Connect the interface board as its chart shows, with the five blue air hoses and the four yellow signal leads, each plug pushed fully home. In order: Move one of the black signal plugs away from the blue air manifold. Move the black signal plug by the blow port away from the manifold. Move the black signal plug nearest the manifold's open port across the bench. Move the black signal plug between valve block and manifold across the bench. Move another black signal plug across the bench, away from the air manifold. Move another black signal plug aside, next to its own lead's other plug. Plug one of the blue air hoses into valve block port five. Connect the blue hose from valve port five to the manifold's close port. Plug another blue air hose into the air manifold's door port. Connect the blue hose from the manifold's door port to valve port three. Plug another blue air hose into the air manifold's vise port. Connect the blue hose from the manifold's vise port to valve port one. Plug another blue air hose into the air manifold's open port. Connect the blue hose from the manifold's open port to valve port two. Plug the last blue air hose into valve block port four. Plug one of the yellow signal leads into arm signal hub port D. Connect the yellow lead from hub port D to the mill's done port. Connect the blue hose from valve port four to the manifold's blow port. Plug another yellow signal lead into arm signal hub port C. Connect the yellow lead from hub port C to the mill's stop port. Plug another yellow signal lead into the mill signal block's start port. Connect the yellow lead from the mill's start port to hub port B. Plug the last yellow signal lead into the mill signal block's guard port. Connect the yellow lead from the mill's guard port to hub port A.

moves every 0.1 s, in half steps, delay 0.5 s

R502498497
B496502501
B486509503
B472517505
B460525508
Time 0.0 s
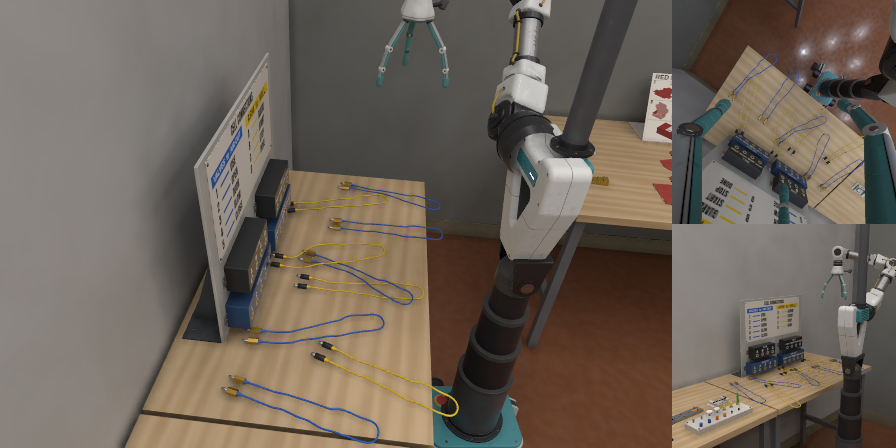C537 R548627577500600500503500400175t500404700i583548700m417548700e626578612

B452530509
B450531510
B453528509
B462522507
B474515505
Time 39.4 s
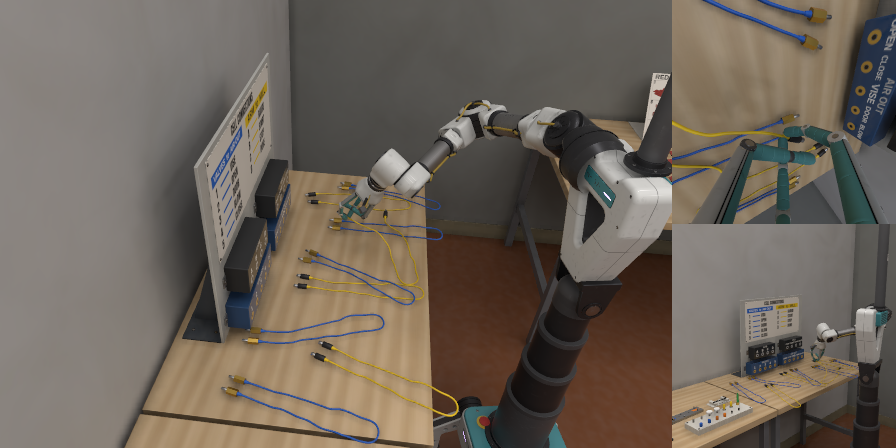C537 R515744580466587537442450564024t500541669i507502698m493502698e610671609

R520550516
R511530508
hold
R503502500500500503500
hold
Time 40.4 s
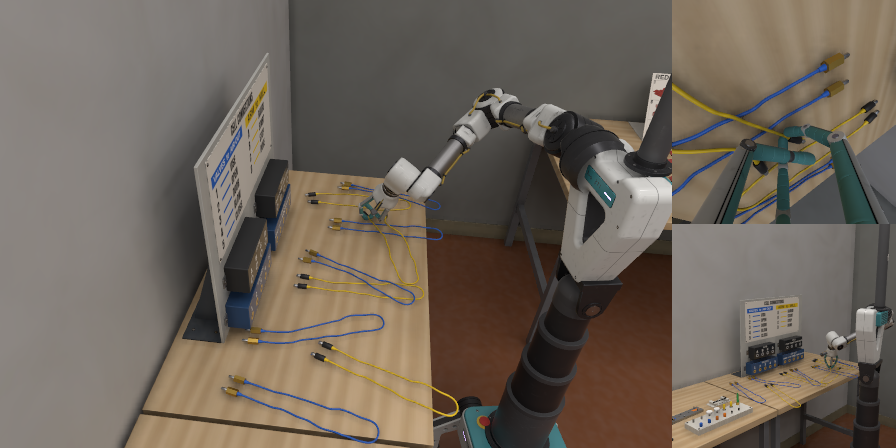C537 R531758597476587543457450575024t500541669i507502698m494502698e620665614

Ri507503500m494503500
Ri497500501m501501502
Ri494499502m504500503
hold
hold
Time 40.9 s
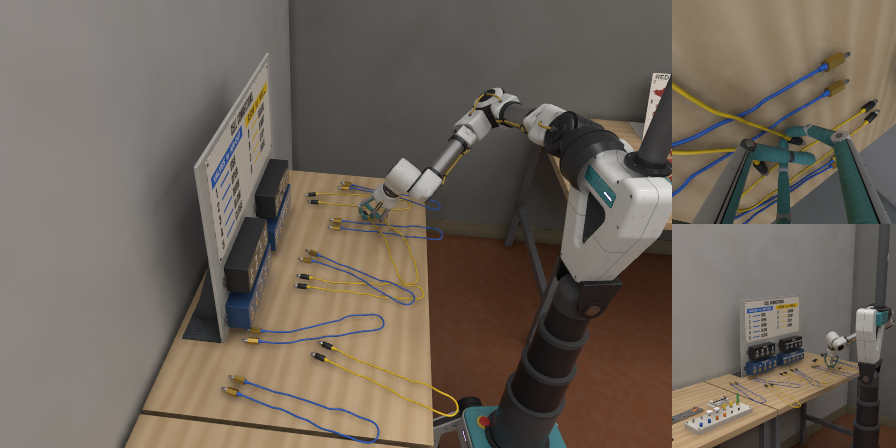C537 R532759598475586544457450575033t500541669i513506698m487506697e621665614

hold
hold
hold
hold
hold
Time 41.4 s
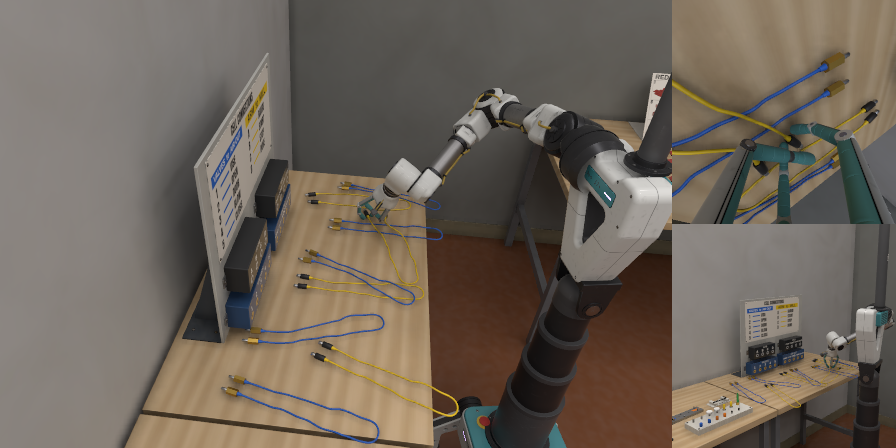C537 R531759598475587544457450575037t500541669i515508699m485508699e621665614

R501470496
R498444489
R487414469500494500500
R477402445500488500500m501500500e484480501
R466404420500480500500
R457414404500476500500
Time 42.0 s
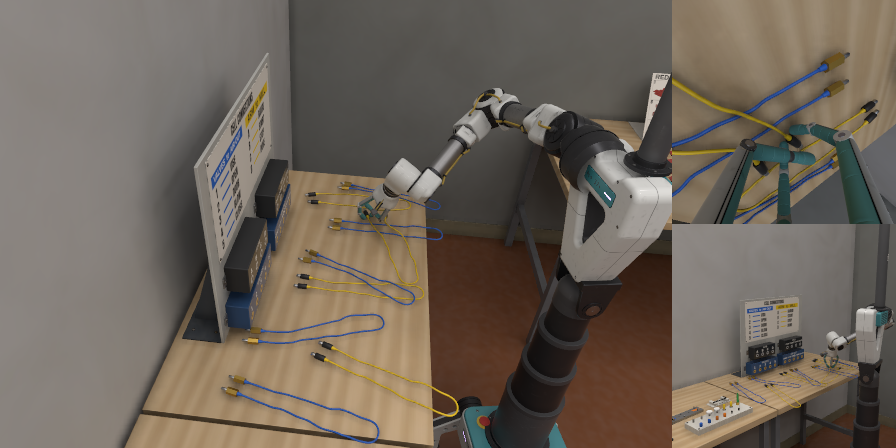C537 R531759598475587544457450575036t500541669i514508700m486508700e621665614

R452438391500468500500
R448460386500460500500
R446480382500454500500
R444490381500452500500
R444496378500450500500
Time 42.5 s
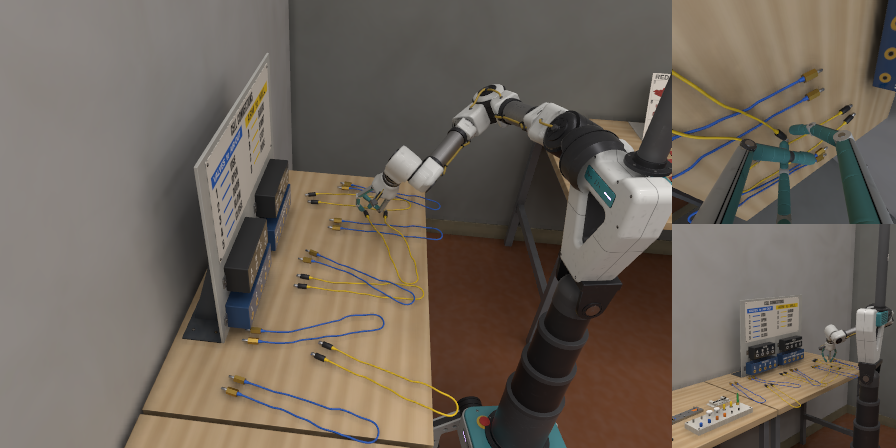C537 R528744591472587542453450573035t500541669i514508700m487508699e619662614

R444496378502450501500
R444498378502450501500
R444498378502450501500e446530458
R442498380500450500500
R441498381499450502500
